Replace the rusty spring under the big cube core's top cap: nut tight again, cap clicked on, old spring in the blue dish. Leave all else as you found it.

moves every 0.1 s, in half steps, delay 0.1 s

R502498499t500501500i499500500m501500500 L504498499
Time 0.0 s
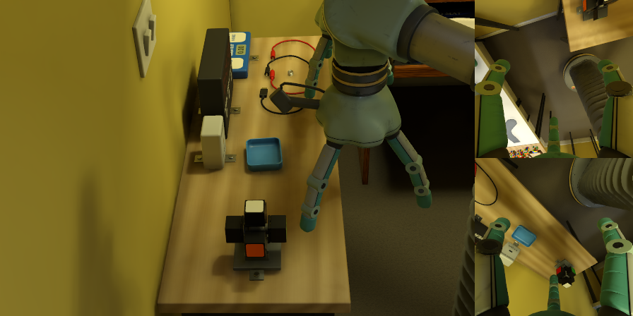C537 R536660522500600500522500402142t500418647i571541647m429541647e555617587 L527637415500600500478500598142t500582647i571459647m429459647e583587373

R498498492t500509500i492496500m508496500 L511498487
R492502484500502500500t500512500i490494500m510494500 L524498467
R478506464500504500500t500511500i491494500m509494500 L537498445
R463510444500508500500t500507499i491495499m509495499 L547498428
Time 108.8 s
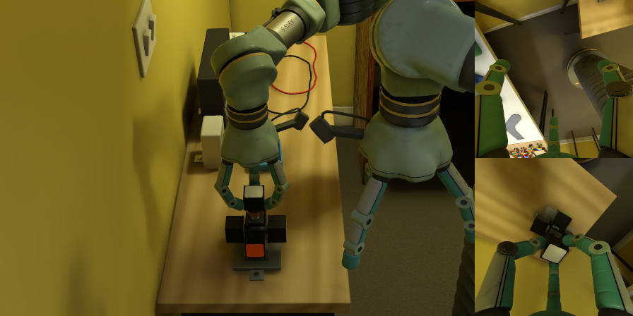C537 R495681465501600499495499400032t500478645i522512646m478512645e538621521 L537637399500600500478500598142t500582647i571459647m429459647e596588360

Rt500508497i484494493
R502498501498500501500
hold
hold
R503500505
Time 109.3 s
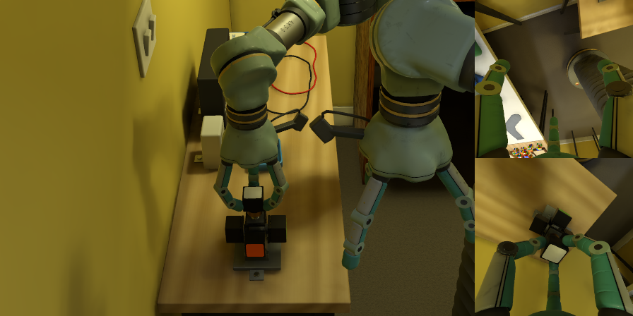C537 R495681464500600498495498400032t500478645i522512646m478512646e538621521 L537637399500600500478500598142t500582647i571459647m429459647e596588360

R503506505
R503512505500502500500
R503518505
R503520505
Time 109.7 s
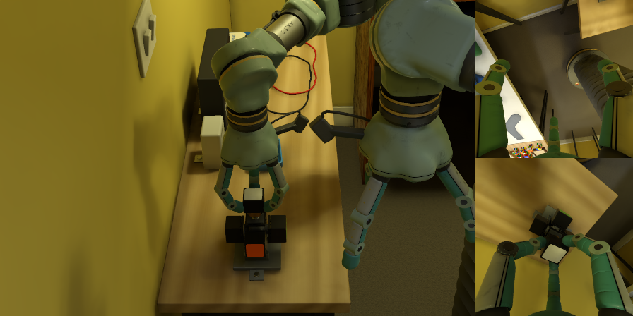C537 R495683465501600498494498400032t500478645i522512646m478512646e538622522 L537637399500600500478500598142t500582647i571459647m429459647e596588360

R505522503
R505522503
R505520503
R503516503
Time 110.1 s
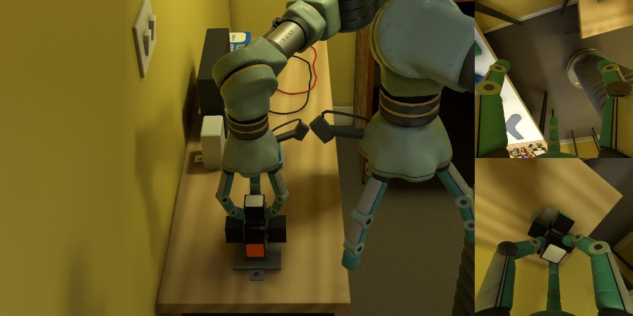C537 R495687465501600498494498400032t500478645i522512646m478512645e538624522 L537637399500600500478500598142t500582647i571459647m429459647e596588360

R502512501
hold
hold
hold
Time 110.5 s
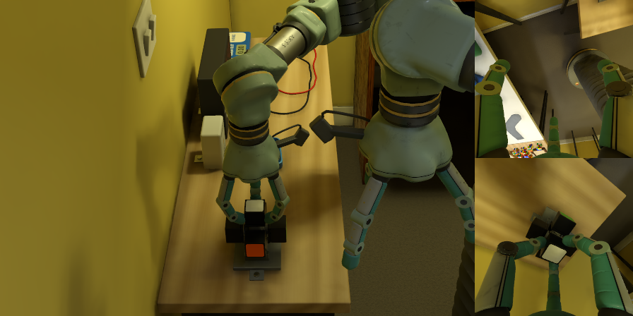C537 R495689465500600498494498400032t500478645i522512646m478512645e539626522 L537637399500600500478500598142t500582647i571459647m429459647e596588360

R503504503t500511496i481492491m519492492
R503510503t500516493i475489486m525489487
R503516503i474488485m526488486
R503522503
R503528503
R503530503t500515493
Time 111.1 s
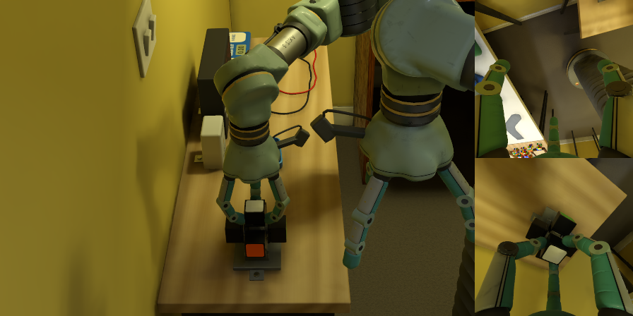C537 R495689465500600498494498400030t500479645i521511645m479512645e539627522 L538637399500600500478500598142t500582647i571459647m429459647e595588360

Rt500517492i476487487m524487487
R503524503
R502514501
R503504503
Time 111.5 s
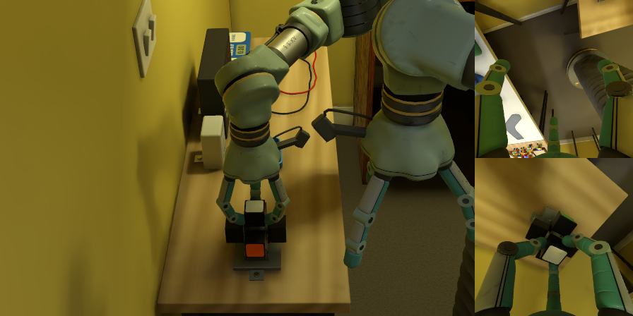C537 R495690465500600498494498400030t500479645i521511645m479512645e539627521 L538637399500600500478500598142t500582647i571459647m429459647e595588360

R502496501
R503492503
R503492503
hold
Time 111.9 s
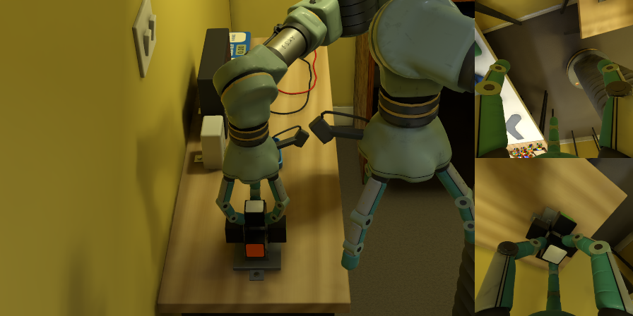C537 R495689465501600498494498400030t500479645i522511645m479512645e539626521 L537637399500600500478500598142t500582647i571459647m429459647e595588360

hold
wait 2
Rt500509496i487493494m513493494
Rt500499500i499500500m501500500
R502486501t500499500i501501500m499501500
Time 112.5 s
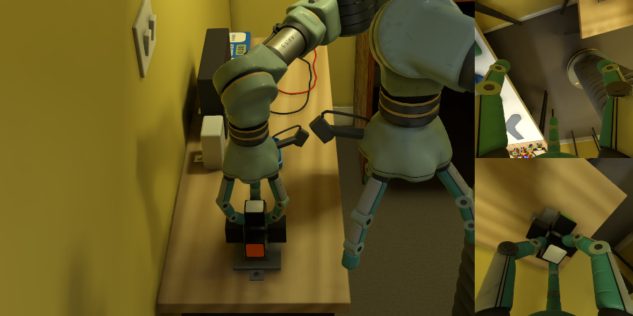C537 R495689465501600498494498400031t500479645i522511645m478512645e539626522 L537637399500600500478500598142t500582647i571459647m429459647e596588360

R502474501t500498500i502501500m498501500
R504454501t500497500i502501500m498501500
R505440503t500490500i506504500m493504500
R515432511t500489501i507505501m493505501
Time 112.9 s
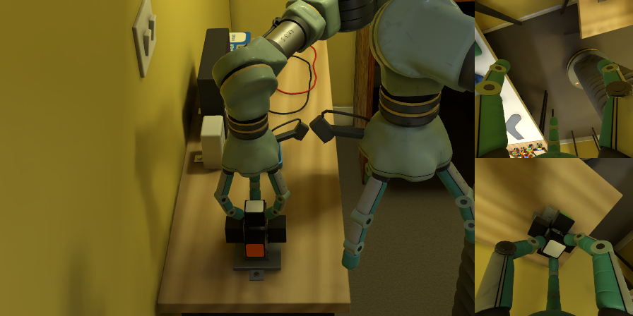C537 R495685465500600498494498400038t500475645i525513646m476513646e538624522 L537637399500600500478500598142t500582647i571459647m429459647e596588360

R526432522i505504501m495503501
R546432534t500496501m498502501
R562434546502500499500i501501500m499501500
R577434557
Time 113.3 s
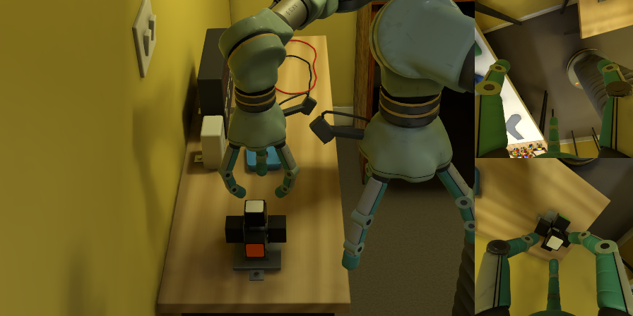C537 R499675468500600498494498400054t500465646i531517647m470517647e537618527 L537637399500600500478500598142t500582647i571459647m429459647e596588360

R585436565
R589440566502500499500
R589446566
R579452558
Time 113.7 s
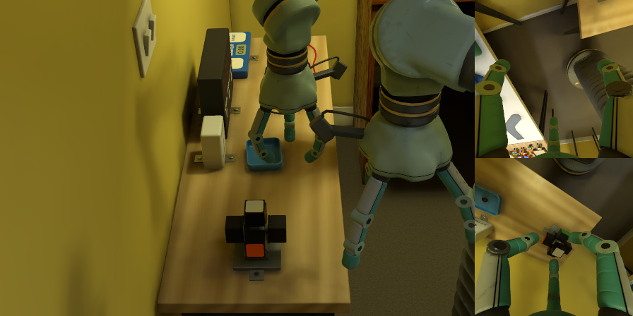C537 R512665477500600499494499400055t500465647i531517647m469518646e537613542 L537637399500600500478500598142t500582647i571459647m429459647e596588360

R569462550502500499500
R551470536
R536480526
R521488515
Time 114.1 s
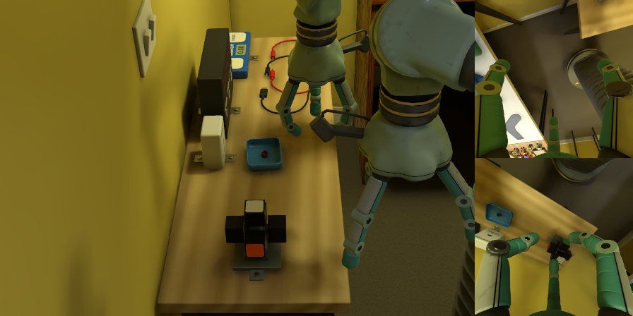C537 R522659485500600500493500400055t500465647i531517647m469518646e539610552 L537637399500600500478500598142t500582647i571459647m429459647e596588360

hold
hold
hold
hold
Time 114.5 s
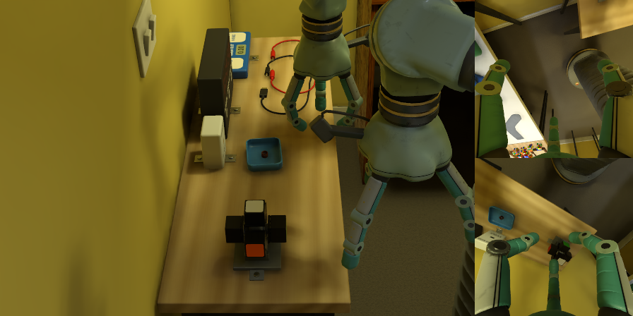C537 R524658486500600500494500400055t500465647i531517647m469518646e539609554 L537637399500600500478500598142t500582647i571459647m429459647e595588360

hold
hold
hold
hold
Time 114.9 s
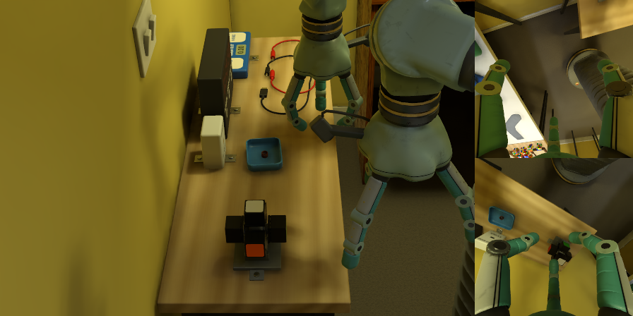C537 R524658486500600500494500400055t500465647i531518647m469518646e539609554 L537637399500600500478500598142t500582647i571459647m429459647e595588360

hold
hold
hold
hold
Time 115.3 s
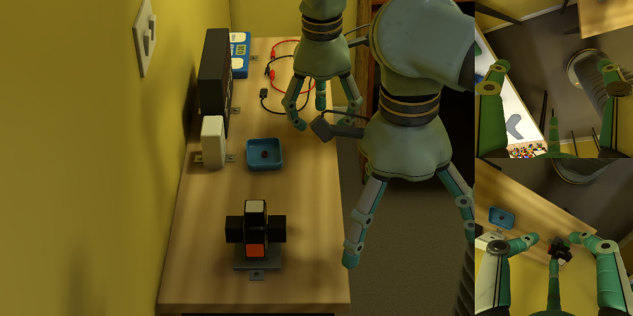C537 R524658486500600500494500400055t500465647i531518647m469518646e539609554 L537637399500600500478500598142t500582647i571459647m429459647e595588360

done
